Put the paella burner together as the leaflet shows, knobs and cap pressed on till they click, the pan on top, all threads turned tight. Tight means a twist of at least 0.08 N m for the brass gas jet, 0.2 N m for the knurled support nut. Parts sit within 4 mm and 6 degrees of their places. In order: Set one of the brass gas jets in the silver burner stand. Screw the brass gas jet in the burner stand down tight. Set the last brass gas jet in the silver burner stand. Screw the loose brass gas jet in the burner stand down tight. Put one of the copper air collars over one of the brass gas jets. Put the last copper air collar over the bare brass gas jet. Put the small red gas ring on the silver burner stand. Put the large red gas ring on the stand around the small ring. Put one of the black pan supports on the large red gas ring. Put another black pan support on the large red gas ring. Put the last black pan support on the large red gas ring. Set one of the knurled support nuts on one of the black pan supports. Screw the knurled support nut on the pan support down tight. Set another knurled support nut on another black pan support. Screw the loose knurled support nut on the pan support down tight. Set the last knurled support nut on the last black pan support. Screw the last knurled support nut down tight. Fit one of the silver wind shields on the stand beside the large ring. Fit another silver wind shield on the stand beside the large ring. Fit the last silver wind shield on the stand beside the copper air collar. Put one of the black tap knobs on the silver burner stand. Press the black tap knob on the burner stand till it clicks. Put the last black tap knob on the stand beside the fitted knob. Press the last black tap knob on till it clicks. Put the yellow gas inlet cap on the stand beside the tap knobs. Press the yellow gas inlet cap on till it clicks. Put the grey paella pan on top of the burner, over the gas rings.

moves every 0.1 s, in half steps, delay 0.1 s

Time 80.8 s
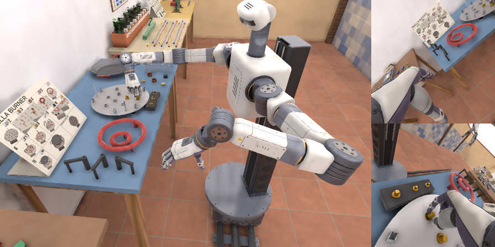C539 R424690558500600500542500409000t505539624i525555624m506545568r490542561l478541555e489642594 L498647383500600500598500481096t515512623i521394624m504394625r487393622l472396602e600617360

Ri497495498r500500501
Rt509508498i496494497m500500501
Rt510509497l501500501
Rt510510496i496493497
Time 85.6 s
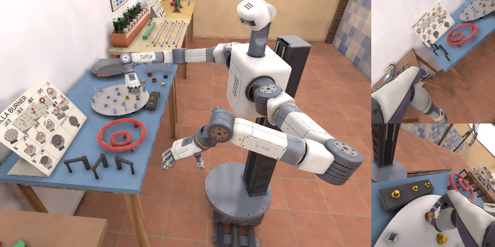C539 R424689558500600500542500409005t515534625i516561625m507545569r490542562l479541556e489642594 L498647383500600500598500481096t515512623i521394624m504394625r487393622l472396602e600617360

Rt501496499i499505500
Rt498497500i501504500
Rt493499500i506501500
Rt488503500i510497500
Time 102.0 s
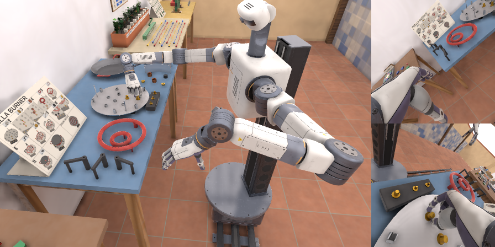C539 R424690558500600500542500409000t504539624i526555624m507545569r490542562l479541556e489642594 L498647383500600500598500481096t515512623i521394624m504394625r487393622l472396602e600617360

Rt510507499i496494498
hold
Rt510507499i496495498
Rt510508497
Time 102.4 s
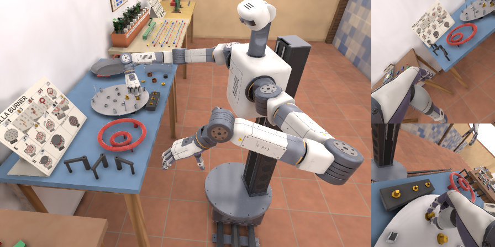C539 R424690558500600500542500409000t506537625i523556625m507545569r490542562l479541556e489642594 L498647383500600500598500481096t515512623i521394624m504394625r487393622l472396602e600617360

Rt510509497i496493497
Rt510510496i496493497
Rt510511496
Rt509512496i498491497
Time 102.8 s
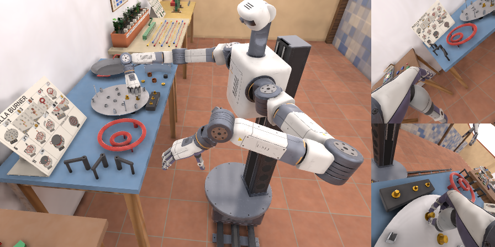C539 R424690558500600500542500409003t513535624i518560625m507545569r490542562l479541556e489643594 L498647383500600500598500481096t515512623i521394624m504394625r487393622l472396602e600617360

hold
Rt503500500i498502500
Rt502496500i498505500
hold
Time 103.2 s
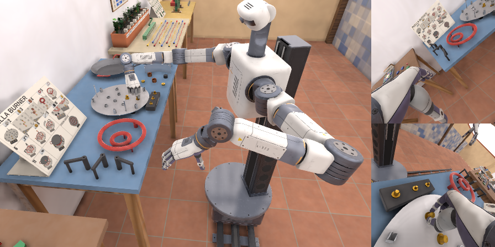C539 R424690558500600500542500409007t516532625i515563625m507545569r490542562l479541556e489642594 L498647383500600500598500481096t515512623i521394624m504394625r487393622l472396602e600617360

Rt496498500i503503500
Rt490501500i508500500
Rt487504500i511496500
Rt490506500i510494500
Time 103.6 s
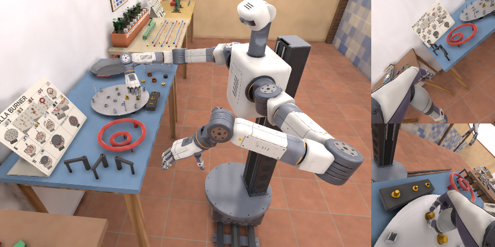C539 R424690558500600500542500409007t507532625i523564626m507545569r490542562l479541556e489642594 L498647383500600500598500481096t515512623i521394624m504394625r487393622l472396602e600617360

Rt497508499i504493499
Rt505510499i498491498
Rt509511498i495489497
Rt510508499i495493498
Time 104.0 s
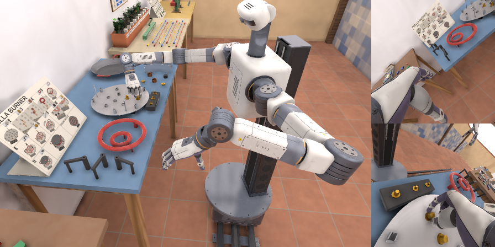C539 R424690558500600500542500409000t504539624i525555625m507545569r490542562l479541556e489642594 L498647383500600500598500481096t515512623i521394624m504394625r487393622l472396602e600617360

Rt510507499
hold
Rt510508497i497494497
Rt510509497i496494497
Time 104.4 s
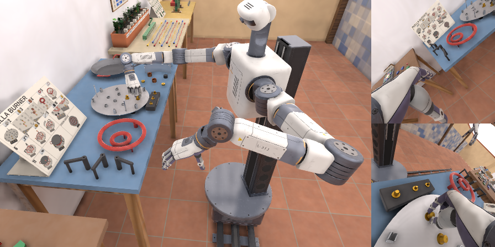C539 R424690558500600500542500409000t507537625i522557625m507545569r490542562l479541556e489642594 L498647383500600500598500481096t515512623i521394624m504394625r487393622l472396602e600617360

Rt511510496
Ri496492497
Rt510511496
Rt509512496
